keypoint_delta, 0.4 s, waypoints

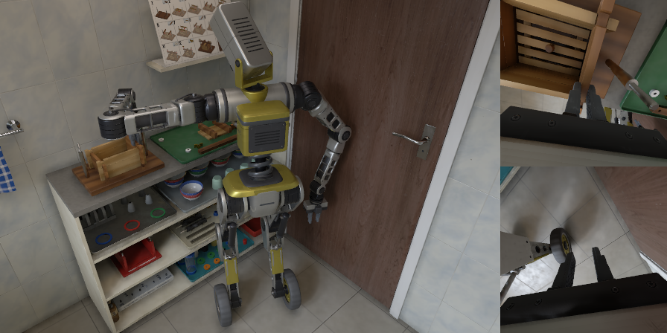R 321 1278 1450, 0 100 0, 96 0 27, 30. L -492 791 1397, 1 100 0, 74 0 67, 11. Base. Camera 1743, 0 55 84, 100 0 0

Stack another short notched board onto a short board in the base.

R500500500 L501501500491500495506500510
